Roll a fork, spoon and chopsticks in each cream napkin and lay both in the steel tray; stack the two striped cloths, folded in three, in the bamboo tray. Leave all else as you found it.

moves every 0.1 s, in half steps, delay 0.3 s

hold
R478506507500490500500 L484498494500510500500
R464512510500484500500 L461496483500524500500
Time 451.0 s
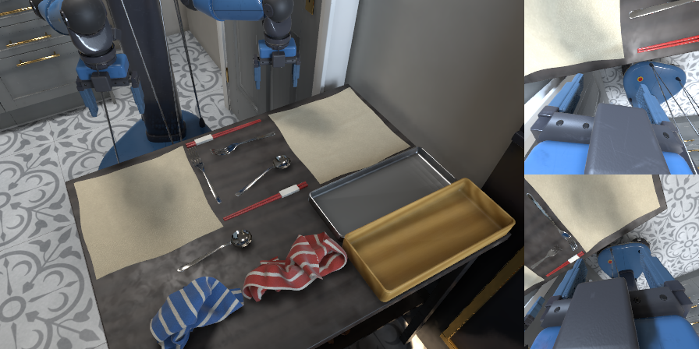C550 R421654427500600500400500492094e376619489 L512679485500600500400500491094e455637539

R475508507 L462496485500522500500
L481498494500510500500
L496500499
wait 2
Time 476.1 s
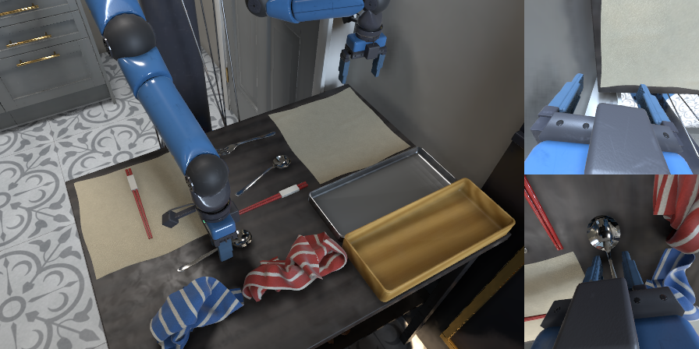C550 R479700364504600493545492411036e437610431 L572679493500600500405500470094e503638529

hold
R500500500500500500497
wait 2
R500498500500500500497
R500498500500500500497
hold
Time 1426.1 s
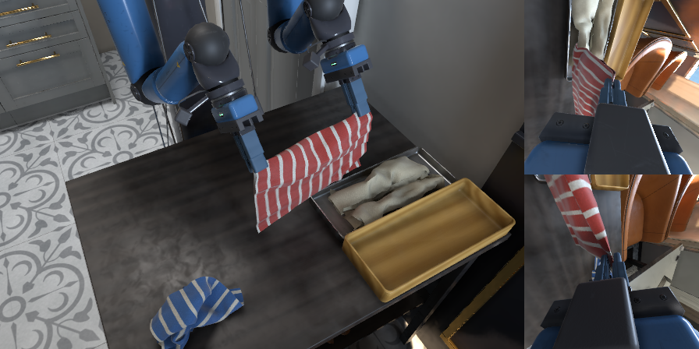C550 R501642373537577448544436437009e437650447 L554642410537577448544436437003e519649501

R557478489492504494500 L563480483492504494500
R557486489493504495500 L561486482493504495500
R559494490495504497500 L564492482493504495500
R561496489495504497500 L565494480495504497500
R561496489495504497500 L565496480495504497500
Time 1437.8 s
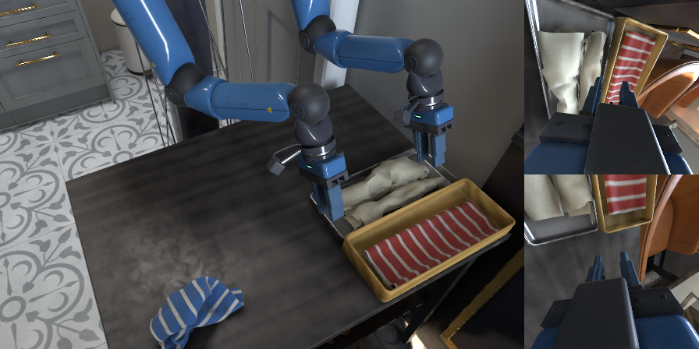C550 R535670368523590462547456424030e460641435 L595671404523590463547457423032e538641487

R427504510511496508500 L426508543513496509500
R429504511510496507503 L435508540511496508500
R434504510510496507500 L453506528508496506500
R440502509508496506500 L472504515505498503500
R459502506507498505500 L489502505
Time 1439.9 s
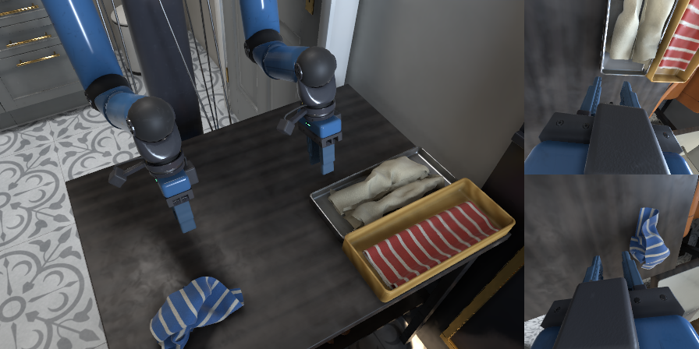C550 R463672363512597477544474414036e416647437 L534672400513597478544474414036e505647483

hold
hold
hold
hold
hold
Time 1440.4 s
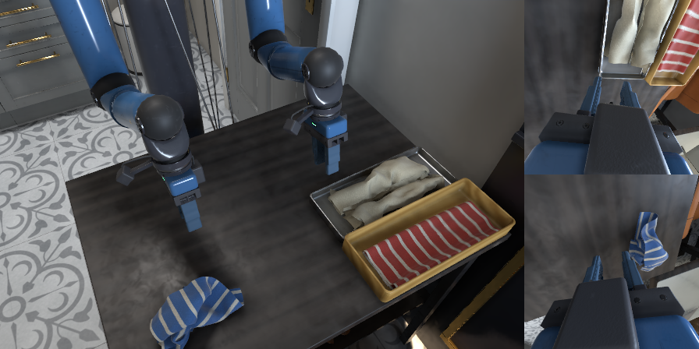C550 R466672364511597477544474414036e417647437 L537673401512597478544475414036e506647483

R498500495 L497500496
R481502468502500501500 L474502480499500502500
R463504441504500502500 L451504459498500504503
R457506426504500502500 L443508448497500505500
R458508424504500502500 L445508449499500506500
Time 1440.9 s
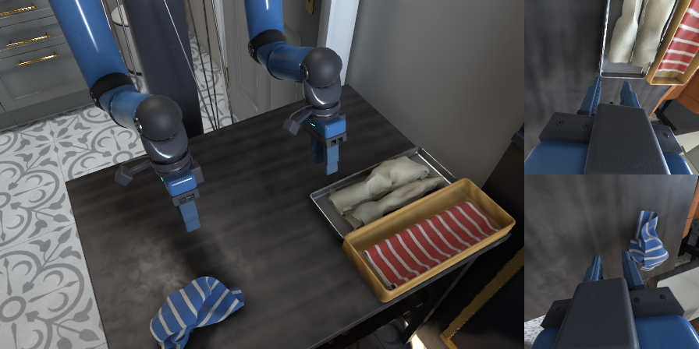C550 R465672364511597477544474414036e417647437 L537673401512597478544475414036e506647483

R460508428504500502500 L444508451499500506500
R464508434504500502500 L445506454496502507500
R471508442504500502500 L449504456496502507500
R480512452 L457504462497500505500
R484516456502500501500 L469504473
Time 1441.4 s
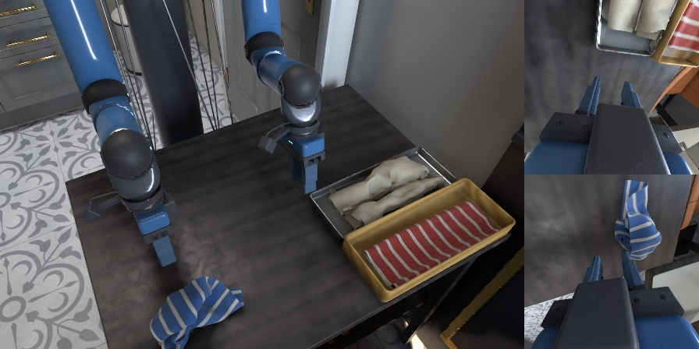C550 R455674345510598481544478413036e417643425 L523675388508597477545476414039e503645476

R488516458502500501500 L482502486
R491512461502500501500
R493512470
R495508479 L502500501
R497504489
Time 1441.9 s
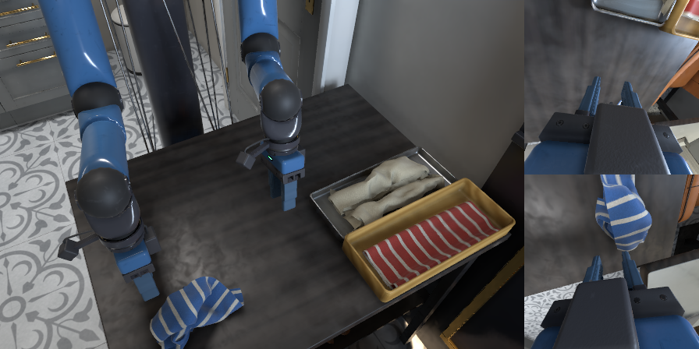C550 R449678331509598484545482412036e417637414 L513676379504597475546476414039e501642470

hold
hold
R500498500
R500498500502500501500
hold
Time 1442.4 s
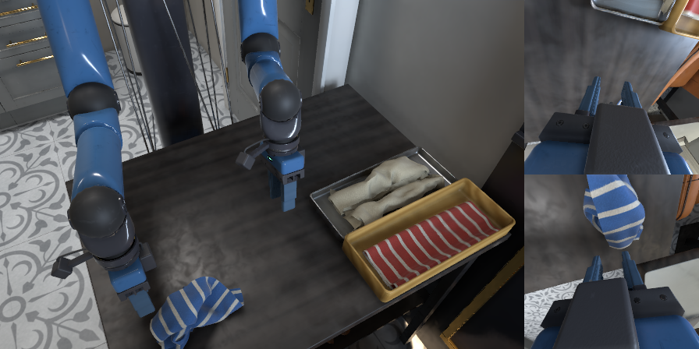C550 R448680326509598484545482412036e418634410 L513676379504597475546476415039e501642470

hold
R500500500
hold
hold
L498500499
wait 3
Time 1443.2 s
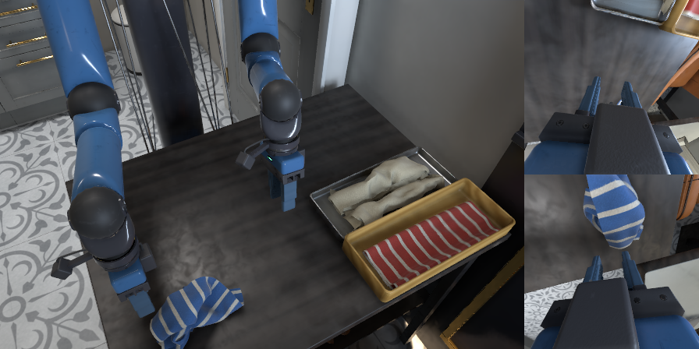C550 R448680326508599485545483412036e418634409 L513676379504597475546476415039e501642470

R505512491499502502510
R509524482499502502520
R511530483
R510528485
R506524488
R504522493498500499500 L499498502
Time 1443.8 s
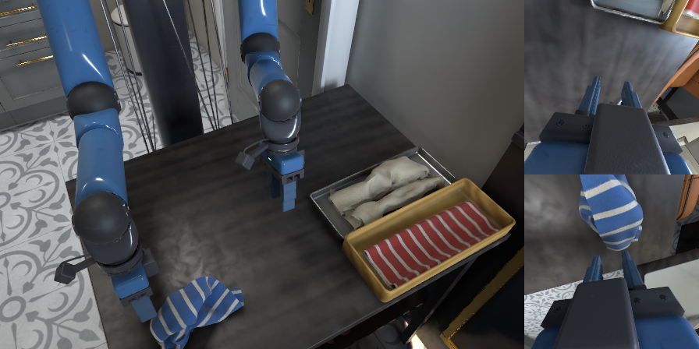C550 R449682324507599485544483412039e419633408 L512676379504597475546476415039e501642470

R502520496
R501520498
R502520496
R501520498
R501518498
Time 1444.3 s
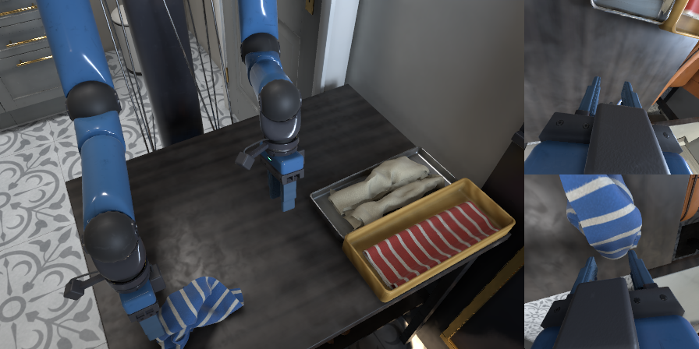C550 R450689321508598484544483412056e420631406 L512676379504597475546476415039e501642470

R501516498
R501510498
R500504500
hold
hold
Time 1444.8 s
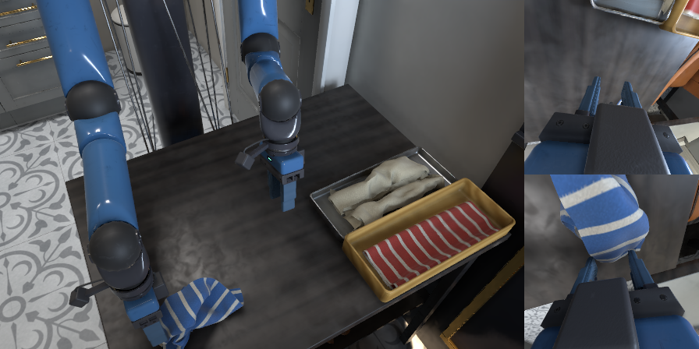C550 R451695320508598484544482412056e420630405 L512676379504597475546476414039e501642470

hold
hold
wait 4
R501502503
R503504504
R504504502
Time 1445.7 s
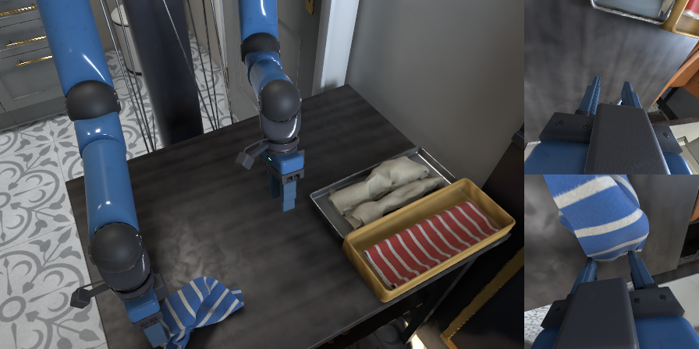C550 R451695320508598484544482412056e420630405 L512676379504597475546476415039e501642470

R504502502502498501500
R504500502
R502500501500500500500
hold
R500500500500500500497
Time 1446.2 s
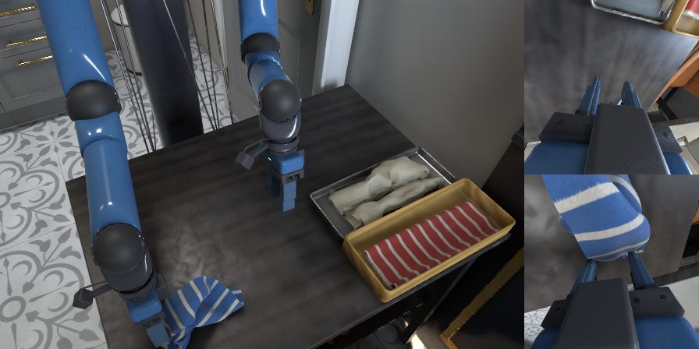C550 R451696321507599485545483412056e420630404 L512676379504597475546476415039e501642470

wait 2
L500500500
R499498502
R499498502500500500497
hold
R500500500500500500497
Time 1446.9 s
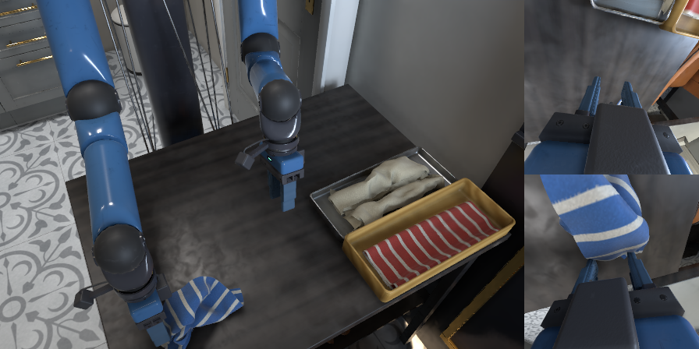C550 R452697320507599485545483412053e421629404 L512676379504597475546476414039e501642470

hold
R500498500500500500497
hold
R500500500500500500497
hold
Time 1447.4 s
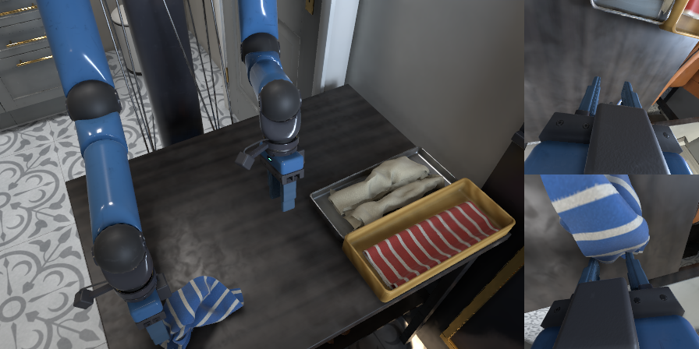C550 R452697321507599485545483412047e421630404 L512676379504597475546476415039e501642470

R500500500500500500497
hold
R500498500500500500497
hold
hold
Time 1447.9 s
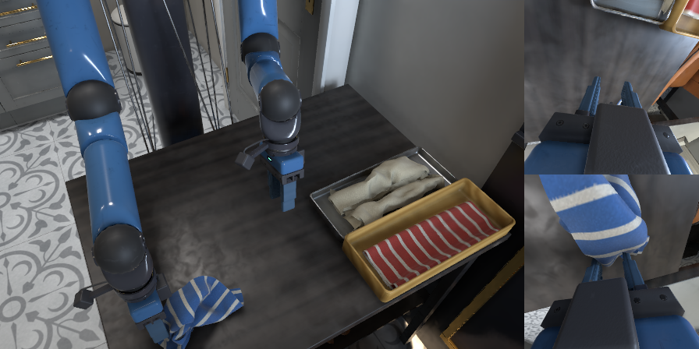C550 R452697321507599485545483412038e421629404 L512676379504597475546476415039e501642470

R499500502500500500497
hold
R500500500500500500497
hold
R500498500500500500497
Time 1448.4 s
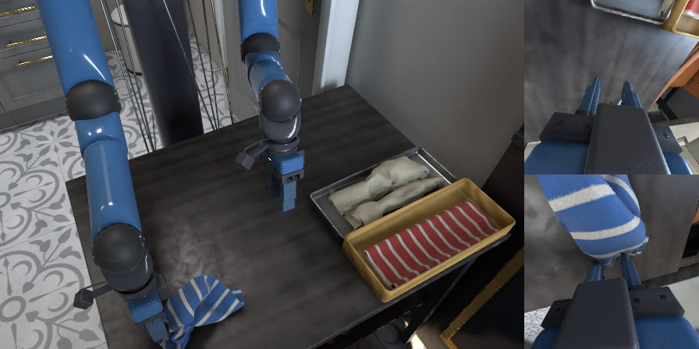C550 R452696321507599485545483412032e421630404 L512676379504597475546476415039e501642470

hold
R499500502500500500497
hold
R500500500500500500497
hold
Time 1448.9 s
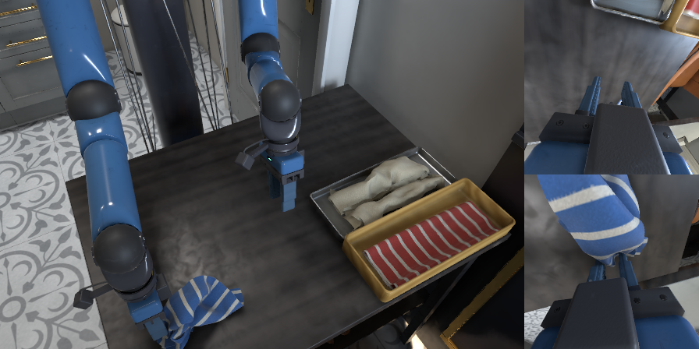C550 R452696320507599485545483412026e421629404 L512676379504597475546476414039e501642470

R502498501500500500497
hold
hold
R500500500500500500497
hold
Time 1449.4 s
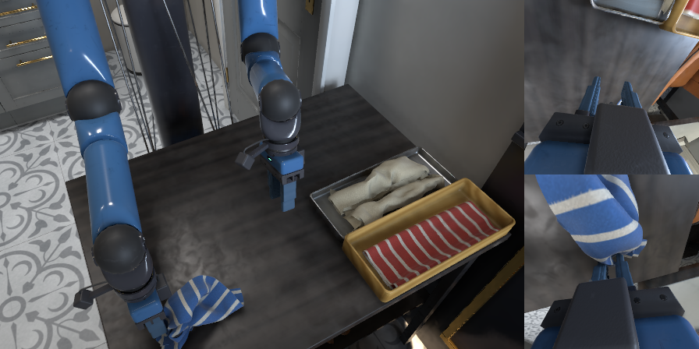C550 R452696321507599485545483412017e421629404 L512676379504597475546476414039e501642470

R500500500500500500497
hold
R499498502500500500497
hold
R500500500
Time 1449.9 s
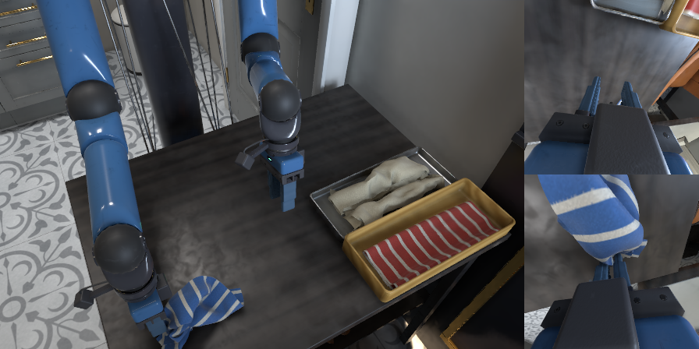C550 R452697321507599485545483412012e421629404 L512676379504597475546476415039e501642470

hold
hold
hold
R499486502496500498500
R498472504
R498468504496500498500
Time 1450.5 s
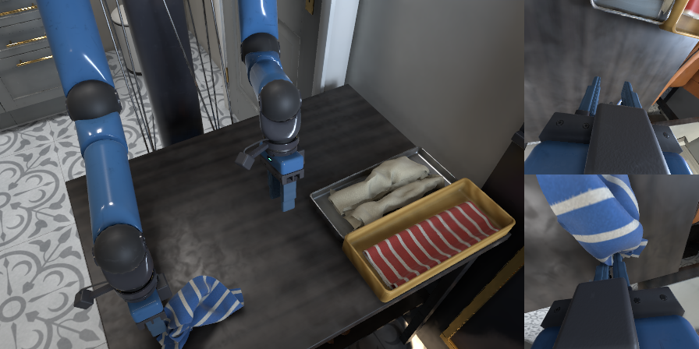C550 R452696321507599485545483412010e421629404 L512676379504597475546476414039e501642470

R499466502495500497500
R498468504495500497500
R496466507495500497500
R495464513495500497500
R494462520496500495500
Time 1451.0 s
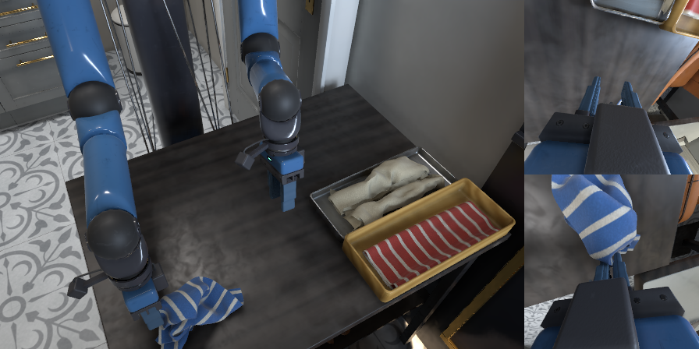C550 R451689321509598481545479413010e419632407 L512676379504597475546476415039e501642470

R494460521494500495500
R493462523493500496500
R492462525495500497500
R492460525495500497500
R491462527493500496500
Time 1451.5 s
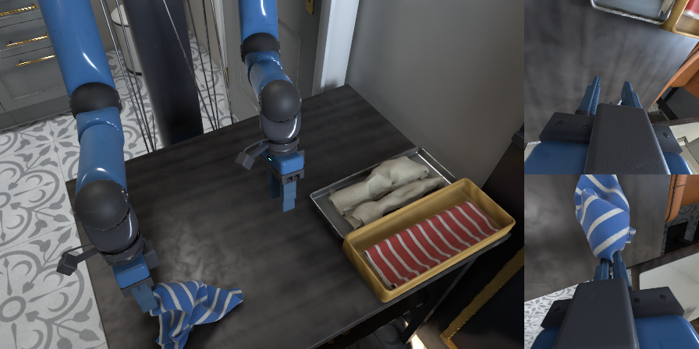C550 R450679326513596475544472415010e417637414 L512676379504597475546476414039e501642470

R490466529493500496500
R487470534495500497500
R486476540495500497500
R486480545495500497500
R485480546495500497500
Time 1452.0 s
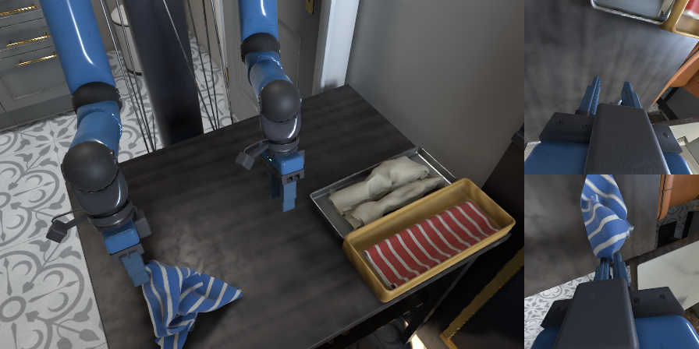C550 R447669333516594469543465417010e414641421 L512676379504597475546476414039e501642470

R487482543495500497500
R488486537496500498500
R492490525
R495494513
R497498505500500500500
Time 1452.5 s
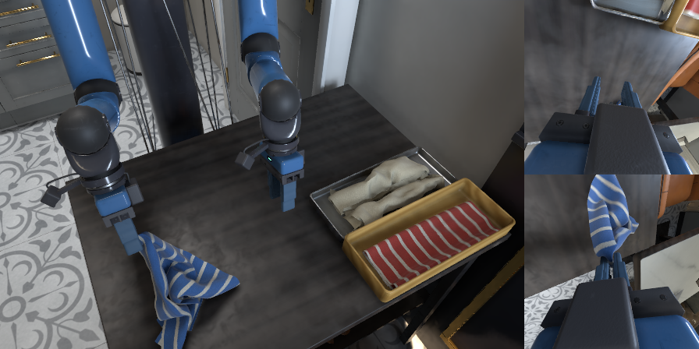C550 R444664344518592464542460418010e410646432 L512676379504597475546476414039e501642470

hold
hold
hold
hold
hold
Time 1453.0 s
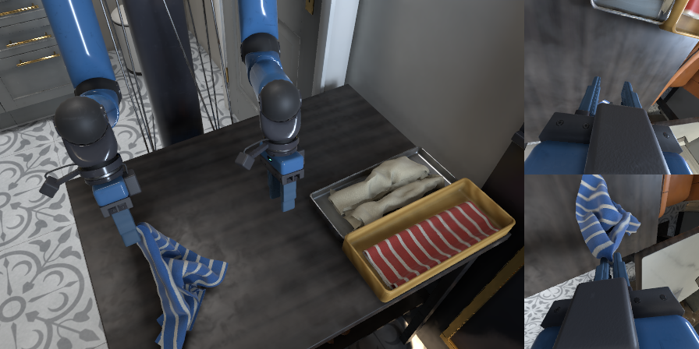C550 R442662348518591464541459419010e409647435 L512676379504597475546476414039e501642470

hold
R495502518501500498500 L484504501504512500500
R492506534505500496500 L467508499510524498500
R488506541505500496500 L460510500511528497500
R486506540505500496500 L460510500511528497500
R487506538505500496500 L462510499511528497500
R489506539505500496500 L462510499511526497500
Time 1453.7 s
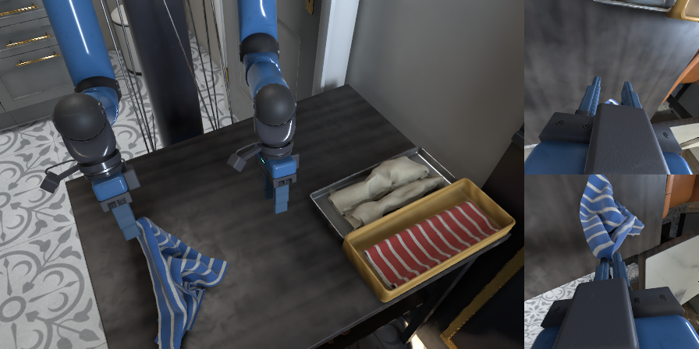C550 R441663352520592465541460418010e408648438 L508677379502598479535479409039e500642468

R489508539505500496500 L462510499513526497500
R489508539505500496500 L464508500513528497500
R488506537504500497500 L466508501511526497500
R491504531504500497500 L471508499508522497500
R494502521 L479506501505514498500
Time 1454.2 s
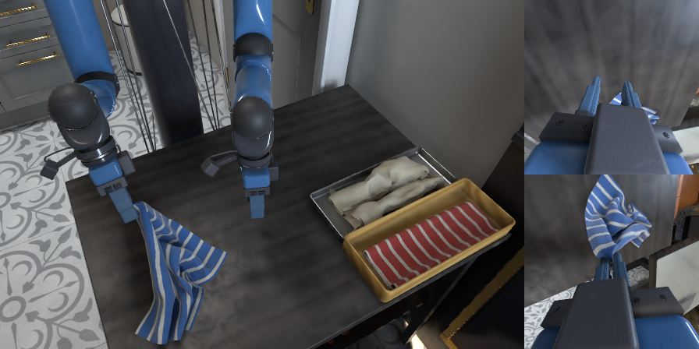C550 R438665363524592469539461416010e404650447 L497680378501599490510490401039e497639463

R496502512 L489502499503508499500
hold
hold
L499500502
hold
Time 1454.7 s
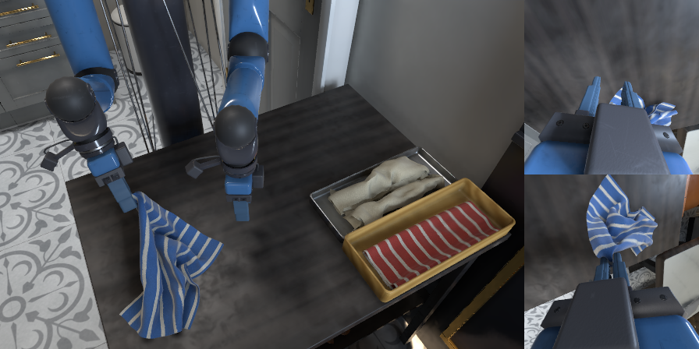C550 R436666369526592471538462416010e402651454 L492682378502600495495495400039e494637460

hold
hold
L484508487503512499500
L468518475504522500503
L461520471504526502500
R500500500501500498500 L463520472502528501500
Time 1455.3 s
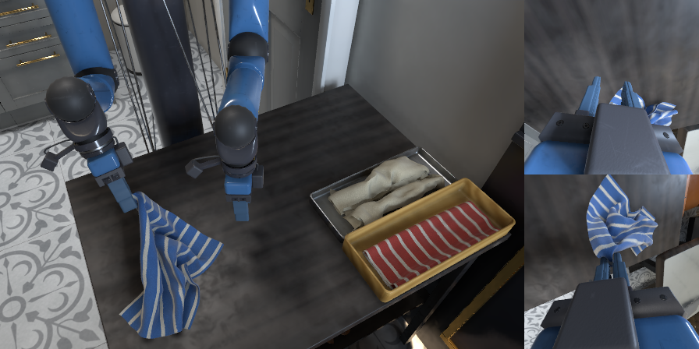C550 R436666369526592471538462416010e402651454 L491682378502600495494495400039e494637460

L464520470502528501500
L464520470502526501500
L464520473502524501500
L467522476503522499500
L474526480502516501500
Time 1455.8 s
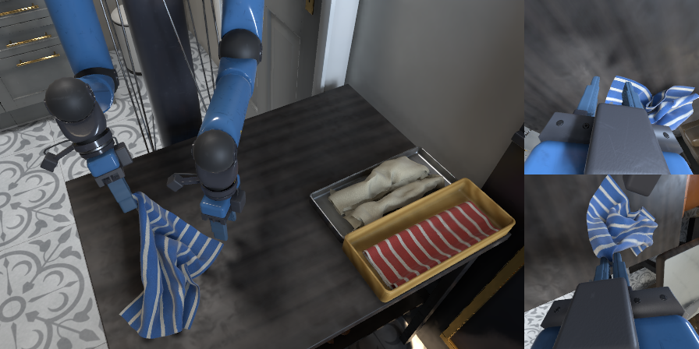C550 R436666369526592471538462416010e402651454 L481688370500600498468499405042e490630451

L481530484502508501500
L486530488
L488526492
L493518496
L497508496
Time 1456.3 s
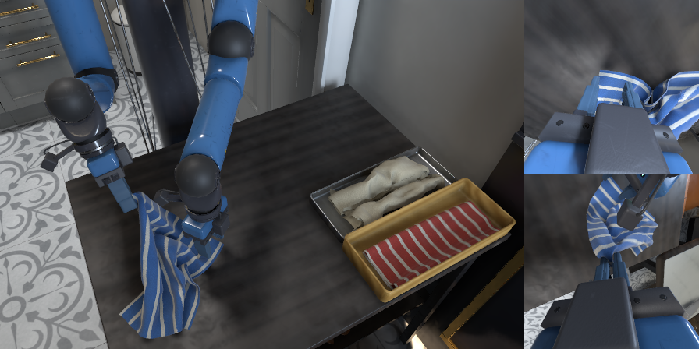C550 R436666369526592471538462416010e402651454 L474696364500600501455501411042e486620441

hold
L500500500
hold
hold
hold
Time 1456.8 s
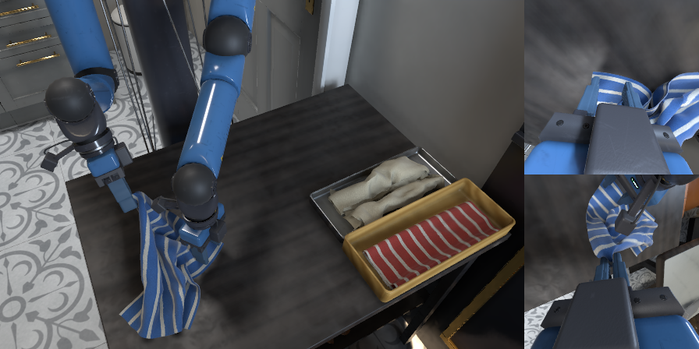C550 R436666369526592471538462416010e402651454 L472699363500600501455501411042e485615438

L500502500
L500506500
L500508500
L500508500
L500508500
L501510503
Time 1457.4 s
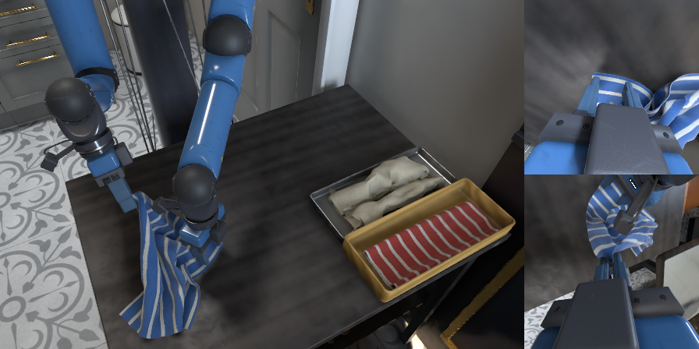C550 R436666369526592471538462416010e402651454 L472700363500600501455501411042e485615437

L501508503500500500500
L501508503500500500497
hold
hold
hold
